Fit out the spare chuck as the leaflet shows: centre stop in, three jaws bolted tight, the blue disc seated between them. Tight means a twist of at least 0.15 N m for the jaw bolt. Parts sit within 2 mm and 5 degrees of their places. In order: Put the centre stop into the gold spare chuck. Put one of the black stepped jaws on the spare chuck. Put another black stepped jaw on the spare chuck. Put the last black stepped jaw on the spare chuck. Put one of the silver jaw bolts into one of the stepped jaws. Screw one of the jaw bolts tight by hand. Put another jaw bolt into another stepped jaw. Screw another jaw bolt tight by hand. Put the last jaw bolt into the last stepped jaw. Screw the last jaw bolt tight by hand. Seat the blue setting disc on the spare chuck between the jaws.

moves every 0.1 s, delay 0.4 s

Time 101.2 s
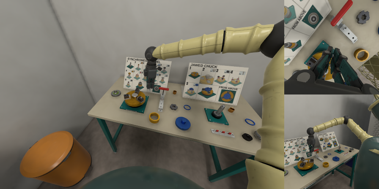C539 R511600399500600500524500403006e606512333

R485495508500464500500e492512510
R486496507500464500500e491511510
R486497507500465500500e492511509
R487498507500465500500e492512509
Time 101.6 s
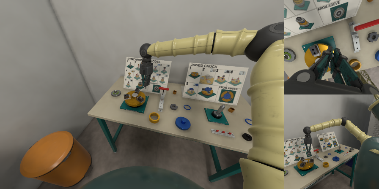C539 R503597403500600500571500429006e601517338

R487498506500465500500e493512508
R485500507500464500500e490512509
R483501509500464500500e487512510
R484507509500465500500e487514511
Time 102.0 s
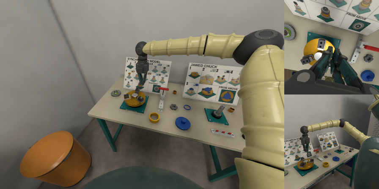C539 R497596407500600500597500476006e597523343

R487511507500467500500e490516510
R492514503500474500500
R497512501500483500500
R500508500501492500500
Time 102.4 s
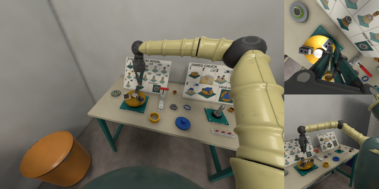C539 R491595410500600500596500529006e593528347

hold
R500499499500500501500
hold
R500500500
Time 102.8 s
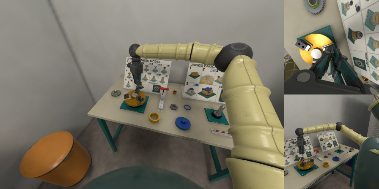C539 R487601412500600500577500563006e590533350

hold
hold
hold
hold
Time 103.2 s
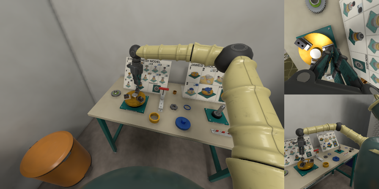C539 R487601412500600500576500565006e590534350

R499503500
R499505500
R499506500
R499504500
R500504500
R500504500
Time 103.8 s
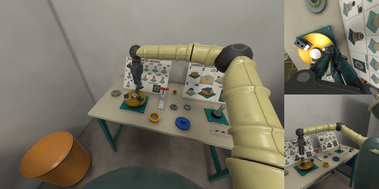C539 R487602412500600500576500565006e590534350

R500504500
R500503499
hold
hold
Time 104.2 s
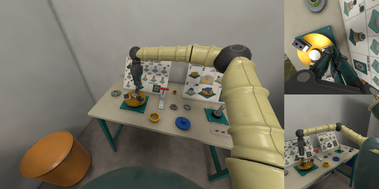C539 R487604412500600500576500565006e590535351

hold
R499506500
R499511500e499508503
R500513500
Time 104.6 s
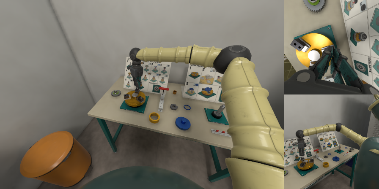C539 R487605412500600500576500565006e590535351

R500511500
R500506499
hold
hold
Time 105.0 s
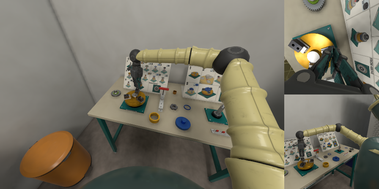C539 R487608412500600500576500565006e590537351

R499503499499522500500e497497500
R499503499499544500500
R499503499500552500500e495489498
R499503499500552499500
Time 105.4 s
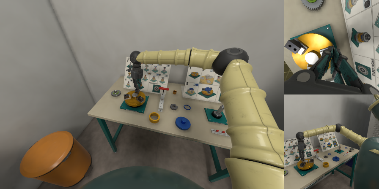C539 R487610412500600501576500565006e590538351

R499502499500552500500e494486497
R499502499500553500500
R499502499500553500500e493485496
R500502499500553500500
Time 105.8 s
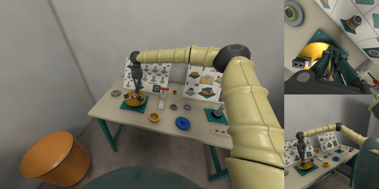C539 R487610413500600500600500509006e589534351

R499502499500553500500e492485495
R499502499500553500500
R499502499500553500500e489483495
R499502499500554500500
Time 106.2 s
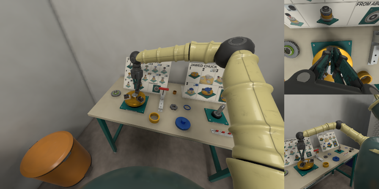C539 R487611413500600500577500436006e586528349

R499502499500555500500e487481493
R499502499500556500500
R499502499500555500500e485481492
R499502499500555500500
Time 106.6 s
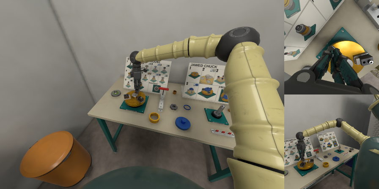C539 R487611413500600500508500400006e582520347

R500502499500555500500e482480491
R499501499500555500500
R499501499500555500500e478479490
R499501499500555500500
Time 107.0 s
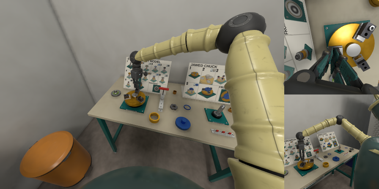C539 R487611412500600500431500427006e576512343

R499501499500555500500e474480488
R499501499500555500500
R499501499500555500500e470481487
R499501499500555500500
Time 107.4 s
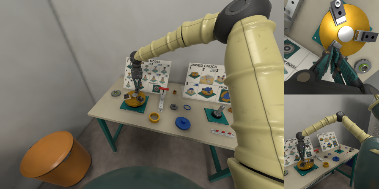C539 R487611412500600500400500502006e568503339

R499500499500555500500e467484486
R499500499500555500500
R499500499500555500500e464488485
R499500499500555499500
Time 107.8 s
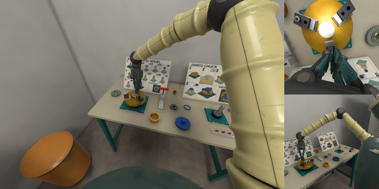C539 R487611412499600500434500575006e556494334

R499500499500555500500e461491485
R499500499500555500500
R499499499500542499500e470496489
R499499499500520499500
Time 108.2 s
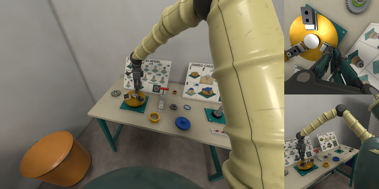C539 R487611412499600500512500599006e542488327

hold
hold
R499499499500499500515
hold
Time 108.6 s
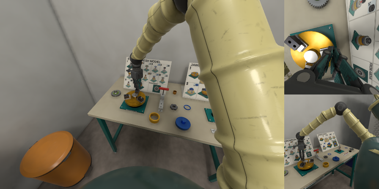C539 R487612412500600500572500570006e527485322

hold
hold
R500501500500496500500
R500500500500478500500
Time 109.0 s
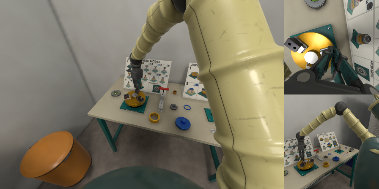C539 R487611412500600500573500568022e526485321

R500500500500458500500
R501500500500448500500e537507515
R501500500500447500500
R500500500499447500500e537511516
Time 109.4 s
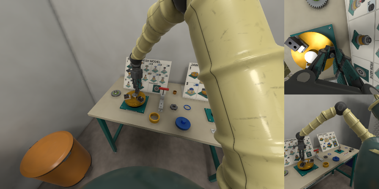C539 R487612412500600500568500573021e526485321

R499500500499447500500
R500501500500447500500e534515515
R500501500500447500500
R500500500500447500500e531518514
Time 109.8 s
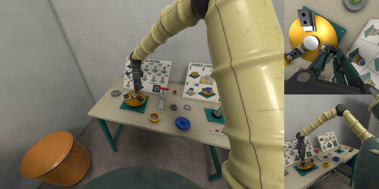C539 R487611412500600500498500600021e540487327

R500500500500447500500
R500501500500447500500e528520513
R500501500500447500500
R500500500500447500500e524522513
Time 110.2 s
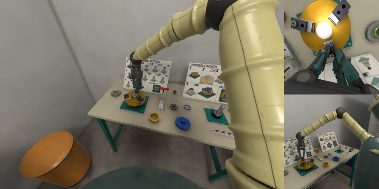C539 R487611412500600500427500568021e554493333

R500500500500447499500
R500501500500447499500e520522511
R499501499499447500500
R500500500499447500500e517521509
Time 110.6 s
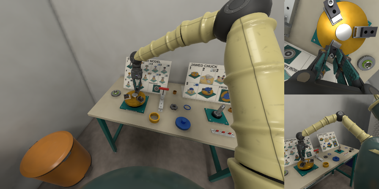C539 R487611412500600500400500494021e566501338

R500500500500447500500
R500501500500447500500e514521508
R499501500500447500500
R500501500500447500500e512520508
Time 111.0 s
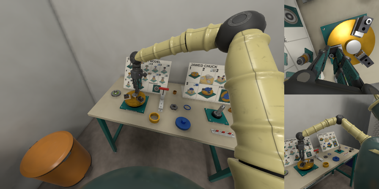C539 R487611412500600500435500424021e575511343

R499500499500446500500
R500500499500446500500e509518506
R500500500500447499500e509520506
R500500500500447500500
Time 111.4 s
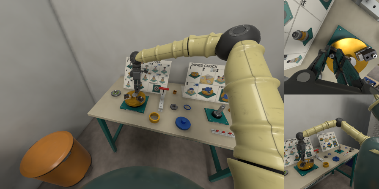C539 R487611413500600500509500400021e581519346

R499501500499451500500e505515505
R500500500500469500500
R500500500500489500500
hold
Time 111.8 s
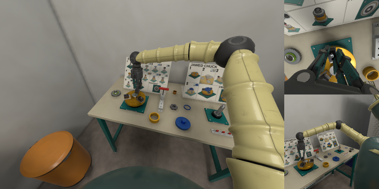C539 R487611412500600500579500438021e586527349

hold
R499500500500500500479
hold
hold
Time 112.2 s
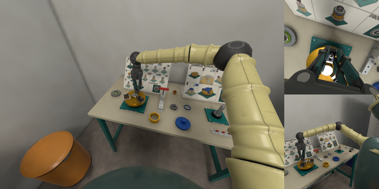C539 R487612413500600500596500472021e588531350

hold
R500499500500504500500
R500499500500522500500e498495498
R500499500500542500500
